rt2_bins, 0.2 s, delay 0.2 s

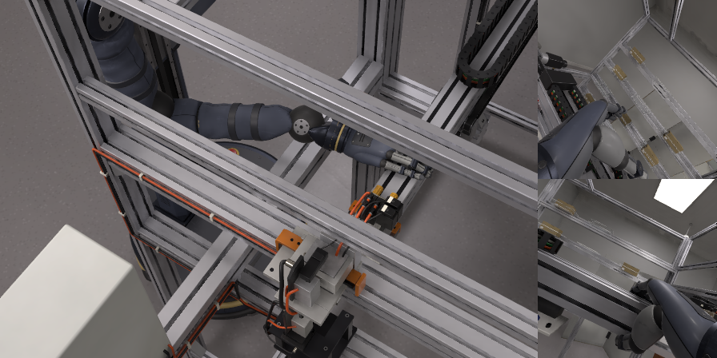R 598 -14 1030, 71 24 -66, 68 -1 73, 70, tips 9 8 124, 17 97 124, 2 90 125, -13 94 121, -28 99 105. L 555 294 1229, 79 -61 -10, -60 -80 5, 96, tips 15 12 123, 21 -106 124, 4 -106 125, -13 -107 122, -28 -104 102. Camera 905 -815 2327, -34 41 -85, 83 56 -7

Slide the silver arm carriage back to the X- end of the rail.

0 128 139 128 130 129 129 109 128 128 128 128 128 128 128 128 128 128 128 128 128 129 128 128 128 128 128 128 128 0 128 128 128 128 128 128 128 128 128 128 128 128 128 128 128
